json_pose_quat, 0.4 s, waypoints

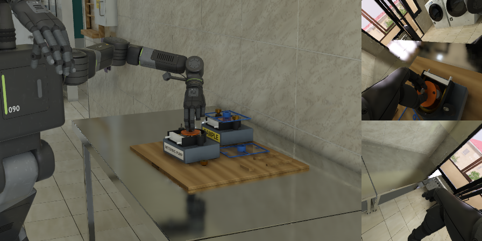R 461 -198 452, 0 0 -100, 100 0 0, 96, tips 15 -12 123, 21 106 124, 4 106 125, -13 107 122, -28 104 102. L 190 591 117, 2 -1 -100, -59 81 -2, 6, tips 15 -36 124, 24 -56 125, 6 -58 125, -10 -42 56, -22 -42 51. Camera 1436 -937 616, -63 74 -23, 77 64 -2
{"right": {"position": [0.461, -0.198, 0.452], "rotation": [0.000, -0.707, -0.707, 0.000], "gripper": 0.096, "thumb": [0.015, -0.012, 0.123], "index": [0.021, 0.106, 0.124], "middle": [0.004, 0.106, 0.125], "ring": [-0.013, 0.107, 0.122], "little": [-0.028, 0.104, 0.102]}, "left": {"position": [0.190, 0.591, 0.117], "rotation": [0.007, -0.310, 0.951, -0.008], "gripper": 0.006, "thumb": [0.015, -0.036, 0.124], "index": [0.024, -0.056, 0.125], "middle": [0.006, -0.058, 0.125], "ring": [-0.010, -0.042, 0.056], "little": [-0.022, -0.042, 0.051]}}

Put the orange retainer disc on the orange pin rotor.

{"right": {"position": [0.462, -0.197, 0.451]}, "left": {"position": [0.191, 0.591, 0.110], "gripper": 0.000, "thumb": [0.015, -0.047, 0.120], "index": [0.022, -0.050, 0.123], "middle": [0.006, -0.053, 0.122], "ring": [-0.010, -0.043, 0.055]}}
